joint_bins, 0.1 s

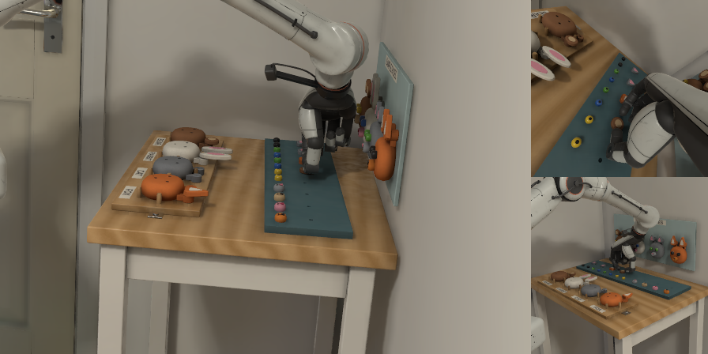R joints 19 54 62 18 80 -126, 749 -97 4, -1 0 -100, 39 92 -1, 17, tips 24 39 154, 24 93 157, 9 62 106, -14 57 94, -30 55 84. Torso joints 435. Base. Camera 6 -1567 460, 39 88 -28, 92 -38 8

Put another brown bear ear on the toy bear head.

128 128 128 128 128 128 32 128 128 128 128 128 128 128 128 128 128 128 128 128 128 128 128 128 128 128
